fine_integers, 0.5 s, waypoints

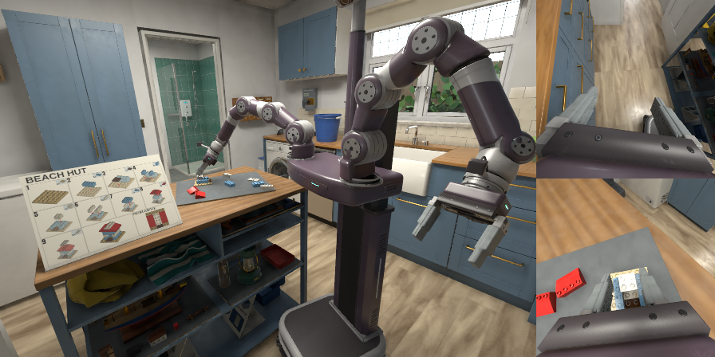R 446 -658 80, 62 -16 -77, -24 -97 1, 47. L 156 514 183, 67 3 -74, 1 -100 -3, 94. Base. Camera 623 759 464, -37 -88 -31, -91 40 -4
44649,-65773,7995,28498,-3426,10321,4730,15607,51372,18323,-29014,65,-11127,9400,0,0,0

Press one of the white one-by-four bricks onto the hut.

38603,-59667,9414,27440,-8844,7266,5635,15581,51442,18277,-29031,56,-11145,9400,2,-1,2
